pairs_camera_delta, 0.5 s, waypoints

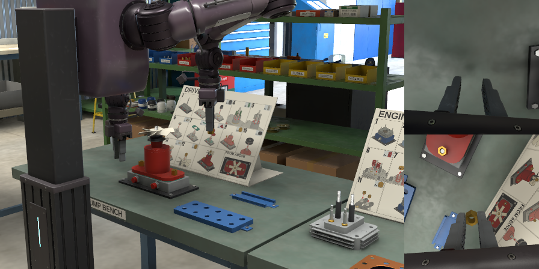R 24 -25 1742, 2 97 24, 18 -24 95, 16. L -282 75 1955, 1 97 24, 57 19 -80, 29. Base. Camera 574, -1 -97 -23

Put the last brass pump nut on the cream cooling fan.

R: position x=-120 y=-33 z=+13 rotation rx=-0.2 ry=-9.4 rz=-2.2 grip=-5 | L: position x=+0 y=+0 z=+0 rotation rx=-0.1 ry=+0.0 rz=-0.1 | base forward=+1 left=+0 turn_left=+0.0
